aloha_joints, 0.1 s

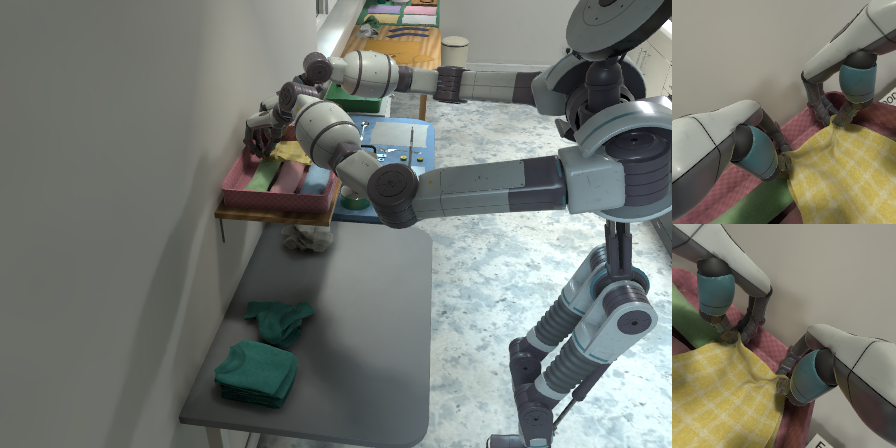R joints 82 46 -55 73 71 -57 5, 912 -344 1111, 11 12 -99, 95 27 14, 0, tips 23 51 151, 31 69 154, 6 68 153. L joints 88 0 -64 60 38 -65 42, 913 -218 1119, 11 -12 -99, -96 25 -14, 0, tips 23 -51 151, 30 -70 154, 6 -67 152. Torso joints 536. Base. Camera 456 1285 1892, 13 -82 -56, -99 -15 -1
[1.540, 0.008, -1.110, 1.052, 0.655, -1.141, 0.739, 0.00, 0.023, -0.051, 0.151, 0.030, -0.070, 0.154, 0.006, -0.067, 0.152, 1.423, 0.810, -0.967, 1.278, 1.233, -0.987, 0.096, 0.00, 0.023, 0.051, 0.151, 0.031, 0.069, 0.154, 0.006, 0.068, 0.153, 0.536, 0.000, 0.000, 0.000]

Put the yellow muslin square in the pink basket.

[1.539, 0.011, -1.110, 1.064, 0.653, -1.147, 0.745, 0.00, 0.023, -0.055, 0.150, 0.029, -0.065, 0.152, 0.006, -0.070, 0.153, 1.422, 0.816, -0.965, 1.287, 1.232, -0.989, 0.100, 0.00, 0.023, 0.055, 0.150, 0.029, 0.065, 0.152, 0.006, 0.069, 0.153, 0.536, 0.000, 0.000, 0.000]
